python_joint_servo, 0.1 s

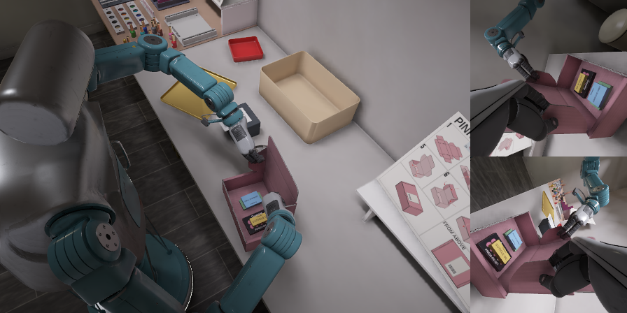R joints 33 39 -18 109 73 -70 -69, 516 -198 177, 51 8 -86, 0 100 10, 0, tips 16 43 121, 21 57 123, 4 55 122. L joints 78 32 -84 101 69 -38 -35, 527 2 176, 50 -13 -86, 10 99 -9, 0, tips 17 -42 121, 21 -55 123, 4 -55 123. Torso joints 303. Base. Camera 229 -534 1030, 22 53 -81, 93 -38 1
right.servo_j([0.569, 0.689, -0.322, 1.898, 1.277, -1.225, -1.200])
right.gripper.move(0.000)
right.move_thumb(0.016, 0.043, 0.121)
right.move_index(0.021, 0.057, 0.123)
right.move_middle(0.004, 0.055, 0.122)
left.servo_j([1.363, 0.561, -1.460, 1.757, 1.199, -0.667, -0.611])
left.gripper.move(0.000)
left.move_thumb(0.017, -0.042, 0.121)
left.move_index(0.021, -0.055, 0.123)
left.move_middle(0.004, -0.055, 0.123)
torso.move(0.303)
base.move(0.000, 0.000, 0.000)

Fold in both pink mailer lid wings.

right.servo_j([0.462, 0.720, -0.292, 1.980, 1.250, -1.156, -1.221])
right.move_thumb(0.017, 0.056, 0.116)
right.move_index(0.020, 0.047, 0.120)
right.move_middle(0.004, 0.053, 0.122)
left.servo_j([1.303, 0.588, -1.461, 1.850, 1.017, -0.653, -0.501])
left.move_thumb(0.018, -0.057, 0.115)
left.move_index(0.020, -0.045, 0.119)
left.move_middle(0.004, -0.052, 0.122)
